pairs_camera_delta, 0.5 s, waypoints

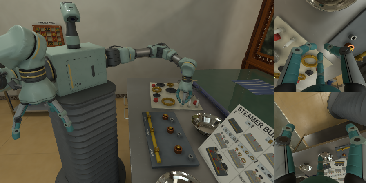R -281 97 510, -2 89 45, 72 -30 62, 142, tips 0 -82 147, 71 41 147, -71 41 147. L 299 66 1067, -2 89 45, -24 43 -87, 23, tips 0 20 147, 17 -10 147, -17 -10 147. Base. Camera 641, 2 -89 -45

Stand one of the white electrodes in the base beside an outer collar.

R: position x=+0 y=+0 z=+0 | L: position x=+25 y=-43 z=+80 rotation rx=+0.3 ry=-4.8 rz=-2.4 grip=+1 thumb thumb_x=+0 thumb_y=+0 thumb_z=+0 index index_x=+0 index_y=+0 index_z=+0 middle middle_x=-1 middle_y=+0 middle_z=+0 | base forward=+0 left=+0 turn_left=+0.0
